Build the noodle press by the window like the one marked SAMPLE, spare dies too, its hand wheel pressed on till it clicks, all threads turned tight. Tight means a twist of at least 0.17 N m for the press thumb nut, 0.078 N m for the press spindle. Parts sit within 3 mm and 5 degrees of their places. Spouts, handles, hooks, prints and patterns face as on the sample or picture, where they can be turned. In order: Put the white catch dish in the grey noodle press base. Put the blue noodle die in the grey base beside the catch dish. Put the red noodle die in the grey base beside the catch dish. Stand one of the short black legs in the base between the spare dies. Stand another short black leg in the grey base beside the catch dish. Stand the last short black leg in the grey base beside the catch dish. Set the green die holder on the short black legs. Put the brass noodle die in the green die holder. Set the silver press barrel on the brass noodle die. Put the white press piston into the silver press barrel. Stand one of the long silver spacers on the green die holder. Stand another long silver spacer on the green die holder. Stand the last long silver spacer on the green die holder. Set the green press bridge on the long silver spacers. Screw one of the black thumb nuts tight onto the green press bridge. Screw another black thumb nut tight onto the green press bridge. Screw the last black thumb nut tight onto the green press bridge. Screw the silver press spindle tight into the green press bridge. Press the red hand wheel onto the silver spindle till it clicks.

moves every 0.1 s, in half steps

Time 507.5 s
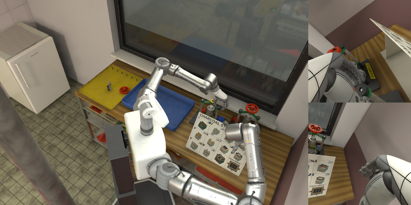C548 R615789432500600500596500527104t509490633i525612635m506613635r489613631e596766343 L614843552498600499406499535031t515473634i526426635m506425635r489456567e509784594

L496500496502402498500r500501504
L498498498502398498500
L500498498502396498500r500500501
L500498498502398498500t500498500m500502500r500500501
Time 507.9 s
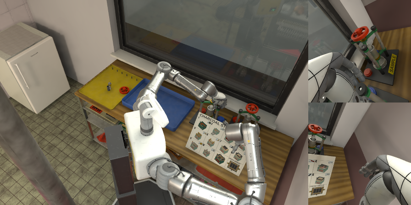C548 R615789433500600500596500527104t509490633i525612635m506613635r489613631e596766343 L613843552499600499406499465031t515473634i526426635m506425635r489456571e514792592

L498498498502414500500t501494500i500503501m500505500
L498498498502438500500
L498496500504482500500i500505500m500501500
L496498500504526500500t500498499i500501499m500502499
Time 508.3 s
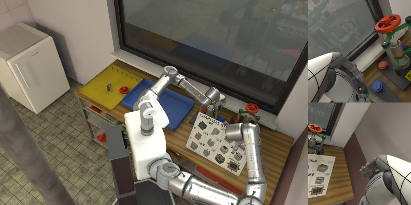C548 R615789432500600500596500527104t509490633i525612635m506613635r489613631e596766343 L614843552500600499429499429023t515468635i526429636m506428636r489457571e522796588

L496498500502566500500t500493498i499502499m500505498r500500498
L498498502500590500500t501490497i499504499m500506498r500500497e441470528
L498496502498600500500t501490497i499505499m500507498r500500497
L498496500498602500500t501489497i499505499r500500497
